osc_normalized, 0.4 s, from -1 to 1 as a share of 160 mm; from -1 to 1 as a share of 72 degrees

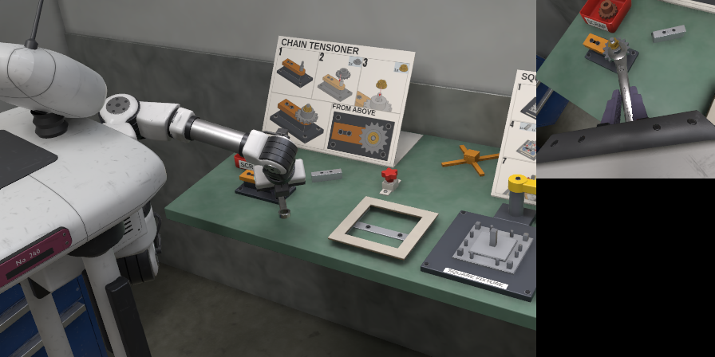R 697 43 86, 42 49 -77, 76 -65 0, 17. Base. Camera -322 -1034 1000, 58 63 -51, 68 -72 -12

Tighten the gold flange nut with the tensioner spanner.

[0.034, 0.022, -0.017, -0.001, 0.000, 0.014, 1.00, 0.000, 0.000, 0.000]
